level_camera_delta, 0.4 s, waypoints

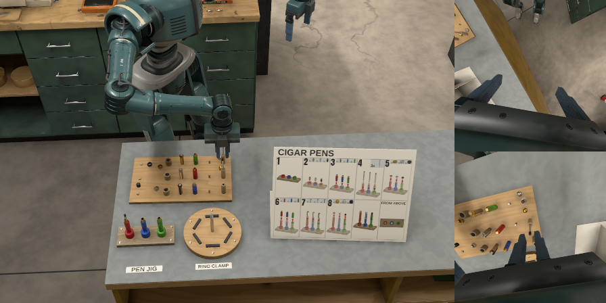R -33 1308 1191, 0 100 0, 100 0 2, 18. L 225 1066 1539, 0 100 0, 58 0 81, 110. Base. Camera 1441, -1 74 68, 100 1 0

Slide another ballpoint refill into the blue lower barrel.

R499529500 L500500500 B500500500
